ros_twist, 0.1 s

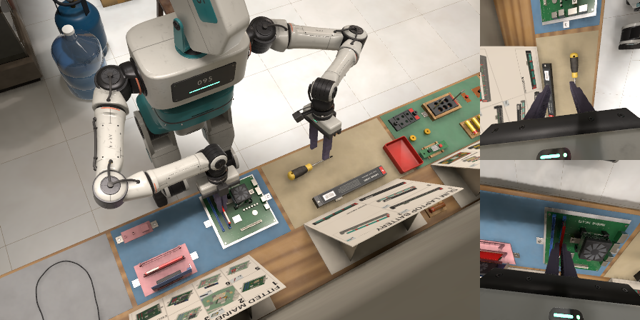R 424 -61 52, 31 0 -95, 1 100 0, 5. L 421 297 179, 34 5 -94, -94 -9 -34, 50. Base. Camera 770 -302 1335, -34 27 -90, 46 89 9

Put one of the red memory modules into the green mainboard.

right_twist: {linear: {x: -0.003, y: -0.003, z: -0.008}, angular: {x: -0.01, y: -0.03, z: 0.00}}
right_gripper: {position: 0.000}
left_twist: {linear: {x: 0.000, y: 0.000, z: 0.000}, angular: {x: 0.00, y: 0.00, z: 0.00}}
left_gripper: {position: 0.050}
cmd_vel: {linear: {x: 0.000, y: 0.000}, angular: {z: 0.00}}
